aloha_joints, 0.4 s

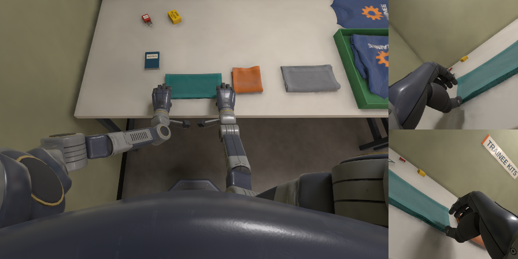R joints -80 17 93 53 -22 23 1, 549 -113 44, 64 0 -77, 77 0 64, 27, tips 15 26 124, 21 68 126, 4 68 125, -12 69 122, -27 71 109. L joints 35 32 -118 54 115 56 -44, 546 117 45, 64 0 -77, -77 -1 -64, 28, tips 15 -26 125, 21 -68 126, 4 -68 126, -13 -69 122, -28 -70 109. Torso joints 760. Base. Head 0 69. Camera 89 1 795, 36 0 -93, 0 -100 0
[0.617, 0.560, -2.056, 0.936, 2.011, 0.982, -0.774, 0.29, 0.015, -0.026, 0.125, 0.021, -0.068, 0.126, 0.004, -0.068, 0.126, -0.013, -0.069, 0.122, -0.028, -0.070, 0.109, -1.400, 0.295, 1.629, 0.922, -0.384, 0.403, 0.016, 0.28, 0.015, 0.026, 0.124, 0.021, 0.068, 0.126, 0.004, 0.068, 0.125, -0.012, 0.069, 0.122, -0.027, 0.071, 0.109, 0.760, 0.000, 0.000, 0.000, -0.001, 1.200]

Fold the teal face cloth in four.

[0.754, 0.561, -2.150, 1.074, 2.012, 1.014, -0.855, 0.29, 0.015, -0.025, 0.125, 0.021, -0.069, 0.126, 0.004, -0.069, 0.125, -0.013, -0.068, 0.122, -0.028, -0.070, 0.109, -1.722, 0.293, 1.899, 1.063, -0.341, 0.348, 0.010, 0.28, 0.015, 0.026, 0.124, 0.021, 0.068, 0.126, 0.004, 0.069, 0.125, -0.012, 0.068, 0.122, -0.027, 0.070, 0.109, 0.760, 0.000, 0.000, 0.000, -0.001, 1.199]
